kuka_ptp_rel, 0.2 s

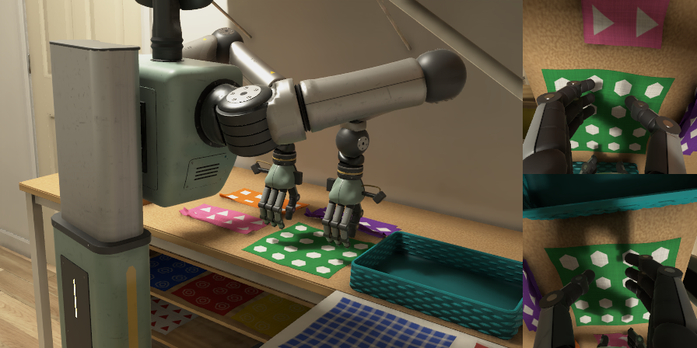R joints 112 43 -121 127 -69 4 -19, 420 -203 837, 0 0 -100, -99 -16 0, 45, tips 0 -32 145, 23 30 147, 0 31 147, -23 31 147. L joints 106 6 -109 115 -68 8 26, 385 -21 838, 0 1 -100, 99 15 0, 44, tips 0 32 145, 23 -30 147, 0 -30 147, -23 -30 147. Torso joints 647. Base. Camera -649 -1022 1373, 66 69 -28, 73 -69 3

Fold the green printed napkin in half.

R: PTP_REL {A1 -2.72, A2 -0.18, A3 -1.15, A4 -0.33, A5 1.45, A6 -3.21, A7 -0.36}
R: GRIP(45.1)
L: PTP_REL {A1 -1.86, A2 -1.05, A3 -2.15, A4 -0.58, A5 1.55, A6 -2.48, A7 0.10}
L: GRIP(44.4)
